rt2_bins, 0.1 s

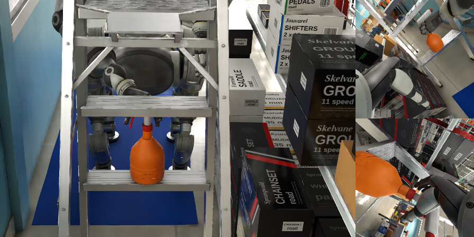R 730 10 544, 94 -6 -34, 6 100 0, 77, tips 13 -5 104, 18 84 105, 3 85 105, -10 85 102, -24 85 88. L 470 188 604, 0 0 -100, -100 0 0, 81, tips 13 10 103, 18 -89 104, 3 -89 105, -11 -90 102, -24 -88 86. Camera 2254 34 1327, -89 5 -45, 4 100 3

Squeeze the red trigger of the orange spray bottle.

0 130 129 128 128 128 128 31 128 121 126 128 132 127 128 129 128 128 128 128 128 128 128 128 128 128 128 128 128 0 128 128 128 128 128 128 128 128 128 128 128 128 128 128 128
